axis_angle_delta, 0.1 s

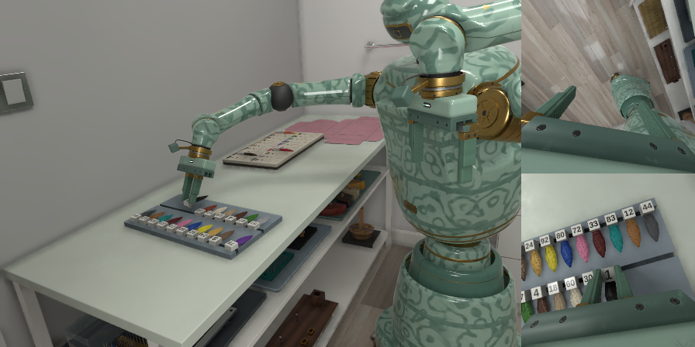R 749 -208 57, 39 29 -87, 59 -81 0, 22. L 337 334 250, -4 0 -100, 1 -100 0, 110. Base. Camera 769 889 490, -20 -92 -33, -96 25 -10

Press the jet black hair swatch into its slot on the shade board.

right position: -1.6 -3.0 2.2; rotation: 0.00 0.01 -1.00 6.0; gripper: 0.0
left position: 0.0 0.0 0.0
base: 0.0 0.0 0.0
